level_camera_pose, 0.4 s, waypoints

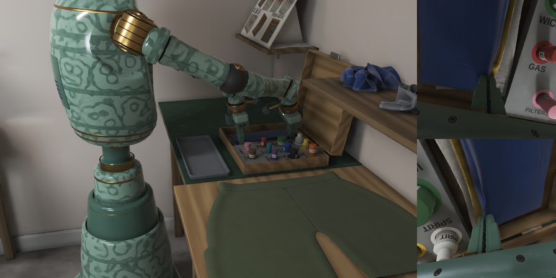R 312 590 1464, 18 95 25, -21 -21 96, 2. L 117 595 1427, 14 99 3, 21 -1 -98, 2. Base. Camera 630, 0 38 92, 100 1 0
R578647616518595525479479596002 L529649607514599503521499402002 B500500500

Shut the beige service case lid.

R578647616518595525479479596013 L529649607514599503522499402013
